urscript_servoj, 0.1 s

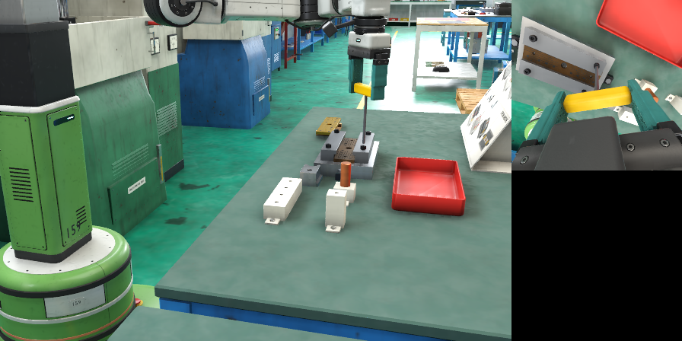R joints -46 86 80 99 -87 -101 -88, 791 -30 189, 0 0 -100, 59 -81 0, 83. Torso joints 394. Base. Camera 911 -1238 398, -28 91 -31, 96 29 -1
servoj([-0.8068, 1.4961, 1.3920, 1.7266, -1.5224, -1.7558, -1.5434])
rq_move(30)
set_torso([0.394])
set_base([0.000, 0.000, 0.0000])

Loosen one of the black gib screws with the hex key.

servoj([-0.8098, 1.5064, 1.4025, 1.7255, -1.5327, -1.7440, -1.0717])
rq_move(56)
set_base([0.000, 0.000, -0.0001])
